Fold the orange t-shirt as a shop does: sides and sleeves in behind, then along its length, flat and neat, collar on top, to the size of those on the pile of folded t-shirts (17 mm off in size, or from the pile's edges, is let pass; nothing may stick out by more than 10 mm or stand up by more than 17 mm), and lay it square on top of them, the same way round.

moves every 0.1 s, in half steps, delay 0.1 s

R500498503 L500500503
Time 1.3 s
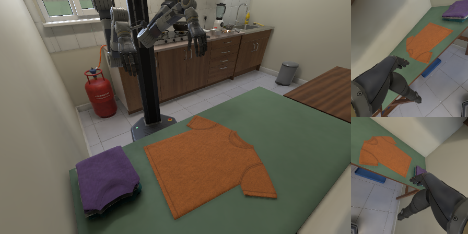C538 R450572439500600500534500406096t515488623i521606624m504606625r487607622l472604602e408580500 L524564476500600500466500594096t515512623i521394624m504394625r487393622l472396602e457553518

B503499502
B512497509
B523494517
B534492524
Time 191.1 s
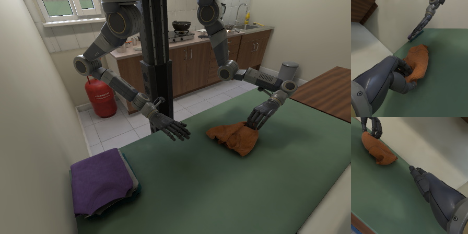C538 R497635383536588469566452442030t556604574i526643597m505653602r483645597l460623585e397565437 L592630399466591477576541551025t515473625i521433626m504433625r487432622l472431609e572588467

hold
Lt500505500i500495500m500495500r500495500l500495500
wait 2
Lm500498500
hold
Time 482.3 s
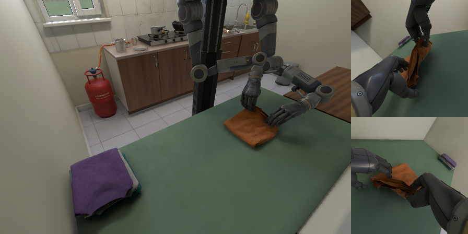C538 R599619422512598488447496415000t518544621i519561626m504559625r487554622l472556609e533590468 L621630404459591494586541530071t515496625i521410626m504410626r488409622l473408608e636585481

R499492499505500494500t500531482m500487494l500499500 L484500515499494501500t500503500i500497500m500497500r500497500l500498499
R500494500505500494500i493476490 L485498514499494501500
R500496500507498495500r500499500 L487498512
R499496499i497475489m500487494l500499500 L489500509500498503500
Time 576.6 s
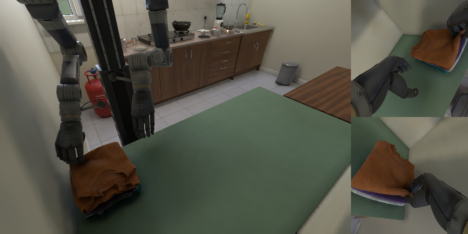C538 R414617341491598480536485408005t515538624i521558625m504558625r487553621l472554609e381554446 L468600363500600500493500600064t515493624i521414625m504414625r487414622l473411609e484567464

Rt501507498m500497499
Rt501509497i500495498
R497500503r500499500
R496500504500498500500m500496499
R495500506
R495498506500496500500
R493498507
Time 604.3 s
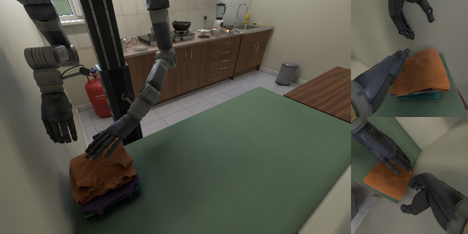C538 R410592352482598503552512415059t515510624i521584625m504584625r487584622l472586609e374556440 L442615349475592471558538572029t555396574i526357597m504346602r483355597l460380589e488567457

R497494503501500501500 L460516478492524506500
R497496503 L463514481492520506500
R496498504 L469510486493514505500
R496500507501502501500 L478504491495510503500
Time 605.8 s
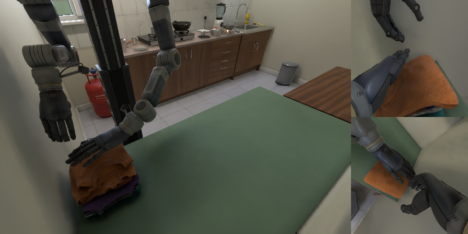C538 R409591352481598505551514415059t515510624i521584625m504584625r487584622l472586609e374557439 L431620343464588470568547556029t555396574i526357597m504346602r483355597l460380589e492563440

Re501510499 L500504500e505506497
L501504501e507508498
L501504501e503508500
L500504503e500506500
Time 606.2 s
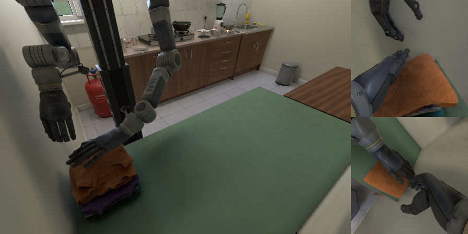C538 R409592352481598505551514415059t515510624i521584625m504584625r487584622l472586609e374558439 L431621343464588470568547556029t555396574i526357597m504346602r483355597l460380589e493564440

L500506503e500508500
L500506503e500508500
L500508503e499508499
L499508501e499508499
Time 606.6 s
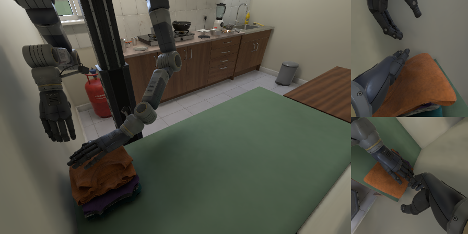C538 R409591352481598505551514415059t515510624i521584625m504584625r487584622l472586609e375560438 L431622343464588470568547556029t555396574i526357597m504346602r483355597l460380589e493566440

L499508501e500510500
L500508503e500510500
L500508503e500510500
L500508503e501510499
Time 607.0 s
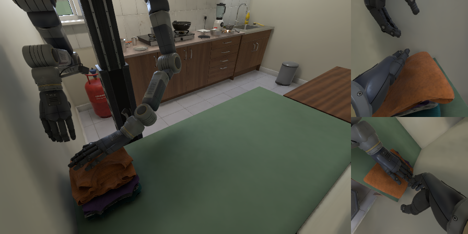C538 R409591352481598505551514415059t515510624i521584625m504584625r487584622l472586609e375563438 L431624343464588470568547556029t555396574i526357597m504346602r483355597l460380589e493568440

L500508503e501510499
L500508500e499510499
L499510501e499510499
L500510503e500510500
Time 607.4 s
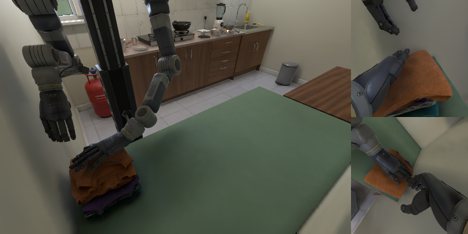C538 R409592352481598505551514415059t515510624i521584625m504584625r487584622l472586609e376566437 L431627343464588470568547556029t555396574i526357597m504346602r483355597l460380589e493570440

L500508503e500510500
L500508503e500510500
L500508503e501510499
L500510503e501510499
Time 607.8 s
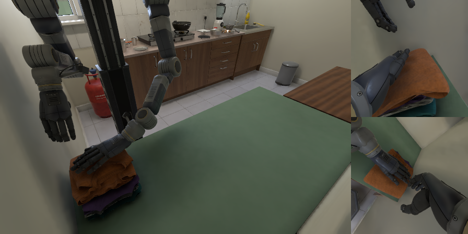C538 R409591352481598505551514415059t515510624i521584625m504584625r487584622l472586609e376569435 L431629343464588470568547556029t555396574i526357597m504346602r483355597l460380589e493572440

L500508500e500510497
L500508500e499510499
L500508503e500508500
L499508504e500508500
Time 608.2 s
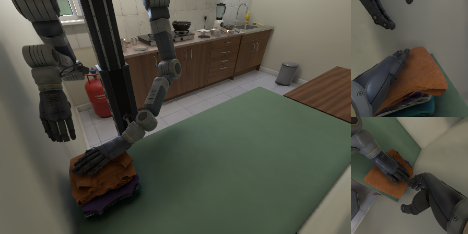C538 R409591352481598505551514415059t515510624i521584625m504584625r487584622l472586609e377572434 L431631343464588470568547556029t555396574i526357597m504346602r483355597l460380589e493574440

L500506503e500508500
L500506503e500508500
L501506501e500506500
L499504501e500506497
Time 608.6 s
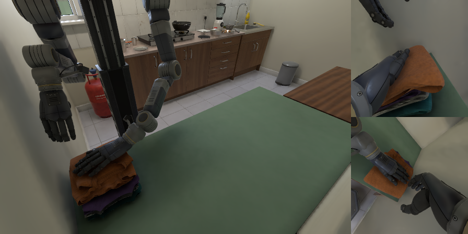C538 R409592352481598505551514415059t515510624i521584625m504584625r487584622l472586609e378574433 L431633343464588470568547556029t555396574i526357597m504346602r483355597l460380589e493576440

L499504501e501506499
Le500504500
L501502501
L500502503
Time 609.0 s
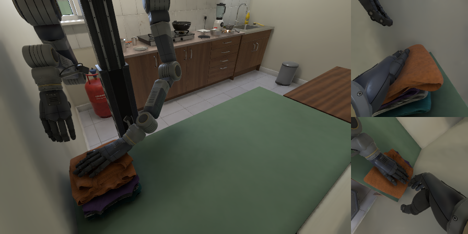C538 R409591352481598505551514415059t515510624i521584625m504584625r487584622l472586609e378576432 L431634343464588470568547556029t555396574i526357597m504346602r483355597l460380589e493577440

L500502503
Re501506499 L500502503
hold
hold
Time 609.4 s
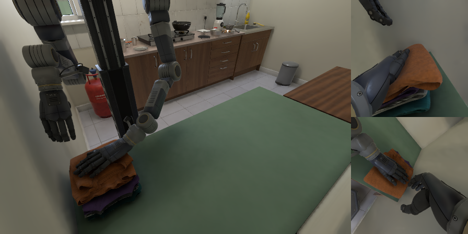C538 R409592352481598505551514415059t515510624i521584625m504584625r487584622l472586609e378576432 L431634343464588470568547556029t555396574i526357597m504346602r483355597l460380589e493578440

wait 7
Lt500501501
hold
hold
Lt501500500
hold
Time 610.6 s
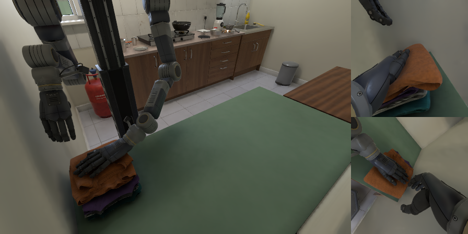C538 R409591352481598505551514415059t515510624i521584625m504584625r487584622l472586609e379576432 L431634343464588470568547556030t555397575i526357597m504346602r483355597l460380589e493578440

hold
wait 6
Lt500500499
hold
hold
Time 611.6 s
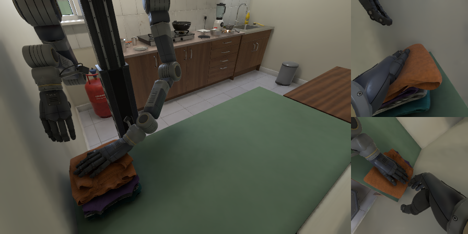C538 R409591352481598505551514415059t515510624i521584625m504584625r487584622l472586609e379576432 L431634343464588470568547556029t556396574i526357597m504346602r483355597l460380589e493578440

hold
hold
hold
Lt499500501
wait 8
Lt500500499
hold
Ll500498497
hold
L499500501t498499500
L500502500t496499501
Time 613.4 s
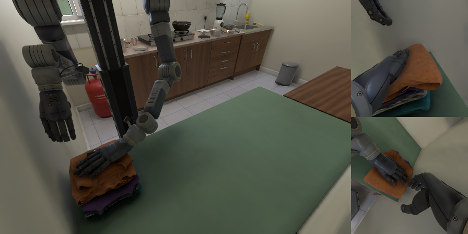C538 R409591352481598505551514415059t515510624i521584625m504584625r487584622l472586609e379576432 L431634343464588470568547556029t555396574i526357597m504346602r483355597l461379588e493578440

Lt496499501
L501502499
L503502497499502499500
L505500494
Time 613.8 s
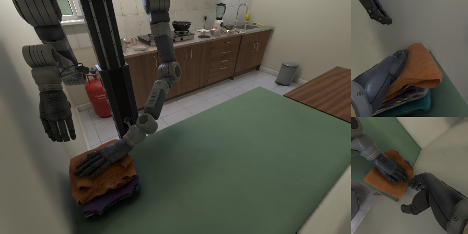C538 R409591352481598505551514415059t515510624i521584625m504584625r487584622l472586609e379576432 L431635343464588470569547556028t551395574i526357597m505346602r483355597l461379588e493578439

L507500493l499497496
L507500493
L507500493500502500500l499498497
L505498491l500501500
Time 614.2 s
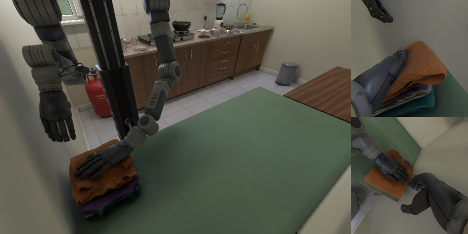C538 R409591352481598505551514415059t515510624i521584625m504584625r487584622l472586609e379576432 L433635341464588470569547555028t551395574i526357597m505346602r483355597l461379587e493577437

L505498491
L505500491l499497497
L506500490500502500500l499496495
L508500491l499496494
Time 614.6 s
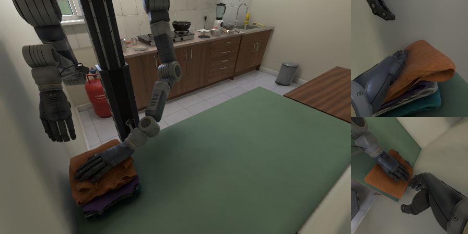C538 R409591352481598505551514415059t515510624i521584625m504584625r487584622l472586609e379576432 L434635339463588470570547554028t551395574i526357597m505346602r483355597l461379588e493576435

L505500494l499498497
L504500496l500501500
hold
Ll500498497
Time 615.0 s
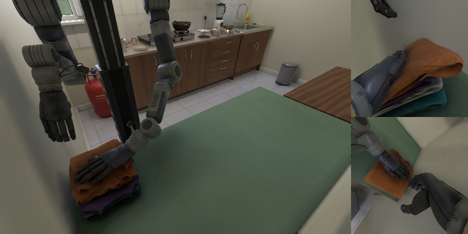C538 R409591352481598505551514415059t515510624i521584625m504584625r487584622l472586609e379576432 L435635337463588471570547554028t551395574i526357597m505346602r483355597l461380589e493575433

Ll499496495
Lt500500499l499496494
Ll499497496
Lt499499500
Lt498499500
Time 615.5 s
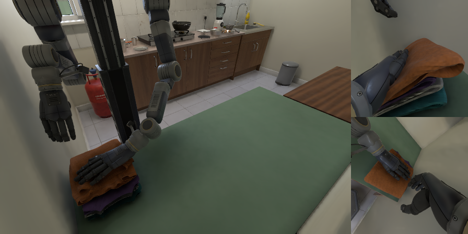C538 R409591352481598505551514415059t515510624i521584625m504584625r487584622l472586609e379576432 L435635337463588471570547554028t551395573i526357597m505346602r483355597l461379588e493575432

Lt499500501
Lt500501500
hold
hold
Lt498499501
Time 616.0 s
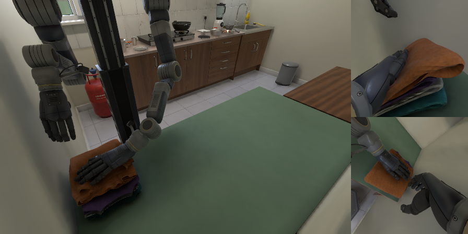C538 R409591352481598505551514415059t515510624i521584625m504584625r487584622l472586609e379576432 L435635337463588471570547554028t551395574i526357597m505346602r483355597l461379588e493575432

hold
L500492503
L500482503t501501500
L501472501t500501500
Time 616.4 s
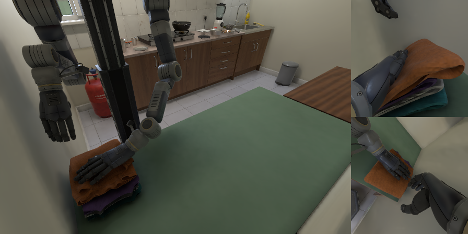C538 R409591352481598505551514415059t515510624i521584625m504584625r487584622l472586609e379576432 L435634337463588471570547554027t550394574i526357597m505346602r483355597l460379588e493575433

L503460503t504501500
L505454507503494500500
L509456511505486497500t504501500
L520460520507480495500
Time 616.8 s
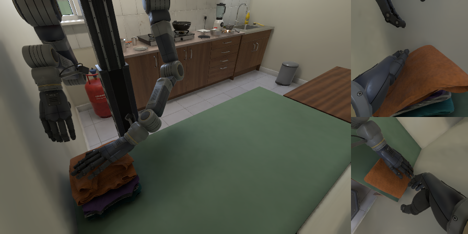C538 R409591352481598505551514415059t515510624i521584625m504584625r487584622l472586609e379576432 L436625337465589471568546557028t554395574i526357597m505346602r483355597l460379588e496576436

L530462526508476494500e510516552
L537466533508474494500t501500500e497518558
L542470534507474493500
L542474534508476491500
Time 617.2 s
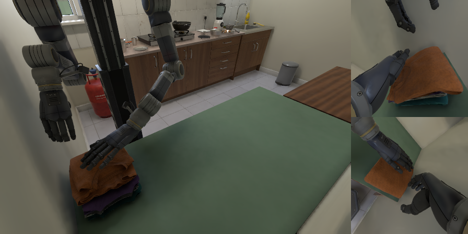C538 R409591352481598505551514415059t515510624i521584625m504584625r487584622l472586609e379577431 L443618343474592470559539571029t556396574i526357597m505346602r483355597l460379588e497579447

L540476533509476492500
L537476530511474494500t501500500
L534476528512474495500
L530478526512476495500t499500500
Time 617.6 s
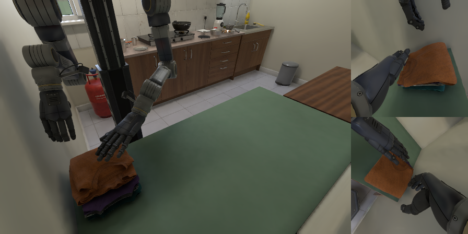C538 R409591352481598505551514415059t515510624i521584625m504584625r487584622l472586609e379577431 L452612350484595473545531584029t557396574i526357597m505346602r483355597l460379588e489582459

L528478525513476498500t497499500
L527478527513476498500t496499500
L527478527513476498500t499499500
L526478525511476496500
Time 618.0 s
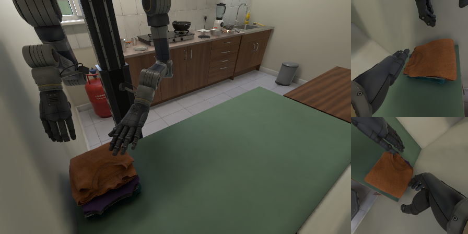C538 R409591352481598505551514415059t515510624i521584625m504584625r487584622l472586609e379577431 L459608356491597480529522593028t553395574i526357597m505346602r483355597l460379588e485582464

L523480526512476495500t502501500
L523480526514476496500l500501500
L523480526513478498500
L521482524513476498500
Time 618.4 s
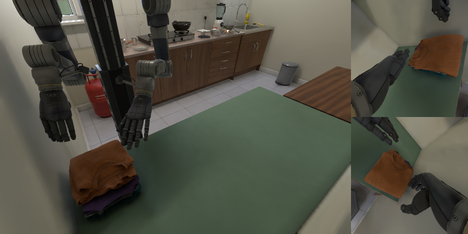C538 R409591352481598505551514415059t515510624i521584625m504584625r487584622l472586609e379577431 L465603361496599488511512599029t555396574i526357597m505346602r483355597l461380589e483583465

L520484523513476498500l499496495
L518486522511480496500
L514490520510482498500
L508492515507486498500
